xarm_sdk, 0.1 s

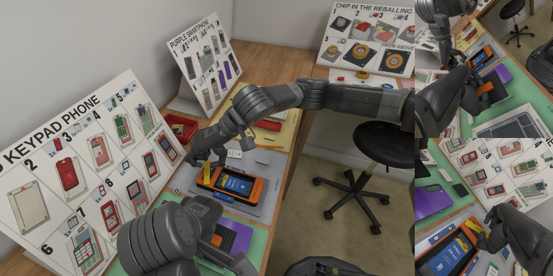R 567 -21 869, 0 -1 -100, 92 38 0, 12, tips 17 27 106, 18 64 107, 6 43 73, -10 40 66, -21 39 59. L 480 172 894, 0 -1 -100, 1 100 -1, 7, tips 17 -31 107, 18 -61 108, 6 -45 65, -10 -43 58, -22 -41 53. Base. Camera 391 369 1358, 30 -68 -67, -92 -40 -1
right.set_servo_cartesian([566.9, -20.6, 869.2, -179.7, 0.3, 112.6])
right.set_gripper_position(105)
right.move_thumb(17.5, 27.1, 106.0)
right.move_index(17.8, 64.3, 107.4)
right.move_middle(6.1, 43.5, 73.4)
right.move_ring(-9.7, 40.1, 65.6)
right.move_little(-21.3, 39.2, 59.2)
left.set_servo_cartesian([479.5, 171.6, 893.6, -179.5, 0.0, 179.6])
left.set_gripper_position(65)
left.move_thumb(17.2, -30.7, 106.6)
left.move_index(18.0, -61.5, 108.2)
left.move_middle(6.2, -44.6, 65.4)
left.move_ring(-9.8, -42.5, 58.0)
left.move_little(-21.7, -40.8, 53.0)
base.move(0.0, 0.0, 0.0)

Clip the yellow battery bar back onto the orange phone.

right.set_servo_cartesian([566.9, -20.4, 869.1, -179.7, 0.3, 112.7])
right.set_gripper_position(99)
right.move_thumb(17.3, 28.6, 106.6)
right.move_index(18.0, 65.9, 107.3)
right.move_middle(6.1, 44.0, 73.3)
right.move_ring(-9.8, 40.1, 66.5)
right.move_little(-21.3, 39.2, 60.0)
left.set_servo_cartesian([479.7, 171.5, 893.5, -179.5, -0.1, 179.6])
left.set_gripper_position(0)
left.move_thumb(17.3, -32.6, 105.4)
left.move_index(18.5, -56.2, 105.1)
left.move_middle(6.2, -44.6, 65.5)
left.move_ring(-9.8, -42.5, 57.9)
left.move_little(-21.4, -40.8, 53.2)
base.move(-0.1, 0.0, 0.0)
